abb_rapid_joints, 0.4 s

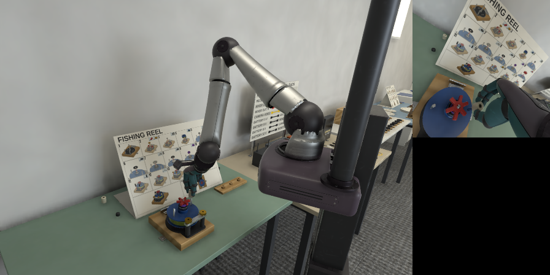R joints 16 61 30 126 57 -57 -24, 423 8 149, -5 -1 -100, 77 -63 -4, 13, tips 15 31 124, 24 60 125, 6 59 126, -10 43 56, -22 42 51. Torso joints 938. Base. Camera 17 857 732, 36 -86 -35, -91 -41 6
MoveAbsJ [16.0,60.5,30.1,126.1,57.1,-56.8,-23.8], vmax, fine, tool0;
g_MoveTo 13.0;
Set_thumb [14.8,31.2,124.5];
Set_index [23.5,59.9,125.1];
Set_middle [5.9,58.5,125.5];
Set_ring [-10.3,43.0,56.1];
Set_little [-21.9,41.7,50.8];
Set_torso [937.8];
Set_base [0.0,0.0,0.0];

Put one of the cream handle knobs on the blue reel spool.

MoveAbsJ [15.5,62.9,29.2,125.1,55.4,-57.5,-22.5], vmax, fine, tool0;
g_MoveTo 0.0;
Set_thumb [15.5,43.1,121.3];
Set_index [22.6,55.1,124.3];
Set_middle [6.3,53.2,123.6];
Set_ring [-10.4,43.3,56.0];
Set_little [-21.3,41.4,50.9];
Set_base [-0.1,0.1,0.0];
